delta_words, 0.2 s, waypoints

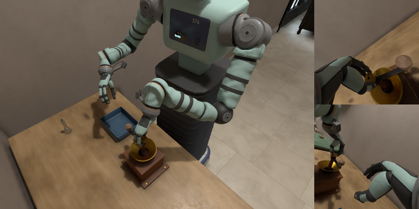R -213 592 612, 25 85 -47, -30 -39 -87, 46, tips 13 10 104, 20 69 105, 5 69 105. L -64 622 421, 0 100 1, 45 -1 89, 19, tips 15 -23 104, 21 -55 105, 4 -54 105. Base. Camera 1653, -1 72 70, 100 1 0

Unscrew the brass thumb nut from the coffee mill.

R right 0 open 1t500500500i500500500m500500500 L away 1 ccw 20 tipright 1 close 15t500492498i499505499m500505498 B500500500
